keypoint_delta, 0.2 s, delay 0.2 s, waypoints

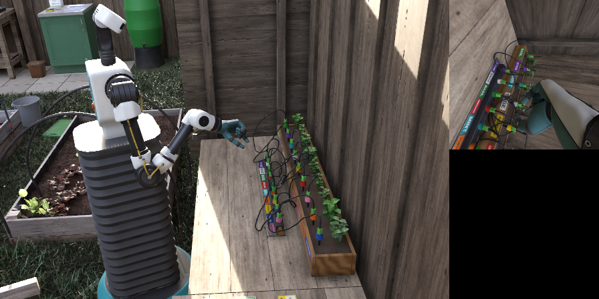R 32 865 1687, 70 64 -30, 40 0 92, 23, tips 15 21 124, 15 73 125, 6 44 74, -10 40 66, -22 39 59. Base. Camera 1066, -3 47 88, 100 6 0

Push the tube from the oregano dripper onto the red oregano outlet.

done
